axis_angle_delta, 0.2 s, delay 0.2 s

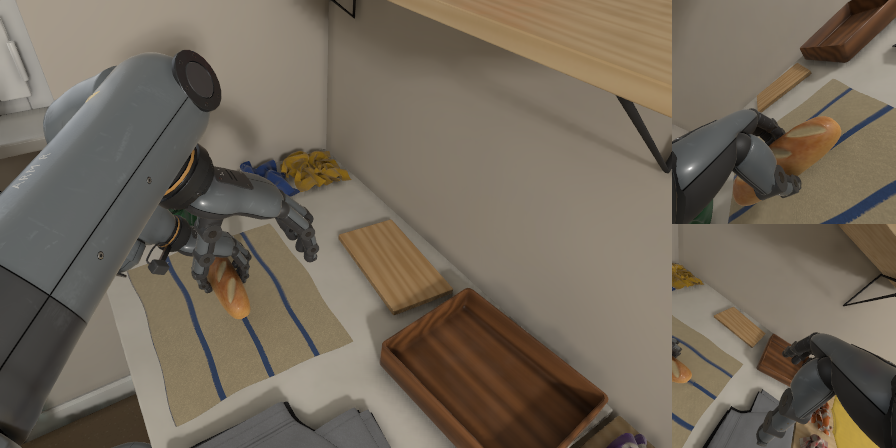R 472 -143 369, 0 0 -100, 99 11 0, 96, tips 17 -13 122, 29 106 123, 6 107 125, -18 107 121. L 457 109 78, 5 0 -100, -99 -10 -5, 48, tips 17 -15 124, 27 -80 125, 6 -80 125, -16 -80 121. Camera 405 -538 740, 31 70 -64, 92 -38 3

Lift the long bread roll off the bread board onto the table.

right position: 0.0 0.0 0.0; index: 0.0 0.0 0.0; middle: 0.0 0.0 0.0; ring: 0.0 0.0 0.0
left position: -2.4 0.1 -3.8; rotation: 0.01 0.01 1.00 0.5; gripper: 3.3; thumb: 0.0 -0.9 -0.1; index: 0.1 0.5 -0.1; middle: 0.0 0.3 -0.1; ring: -0.1 0.1 0.0
